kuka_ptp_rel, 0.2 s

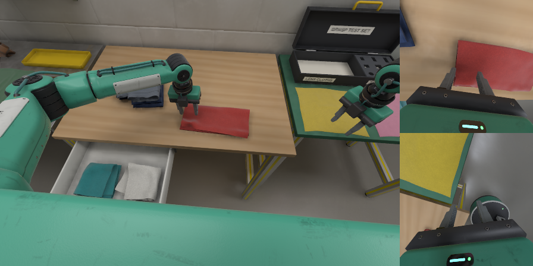R joints 86 73 -97 108 -95 79 -84, 520 -430 932, 1 1 -100, -87 -50 -1, 50. L joints 69 29 -85 90 75 -80 56, 606 92 844, 0 -10 -100, -7 -99 10, 51. Torso joints 660. Base. Head 5 57. Camera 125 4 1437, 54 5 -84, 9 -100 0

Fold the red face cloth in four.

L: PTP_REL {A1 -0.08, A2 0.13, A3 -0.01, A4 0.03, A5 -0.04, A6 0.08, A7 -0.09}
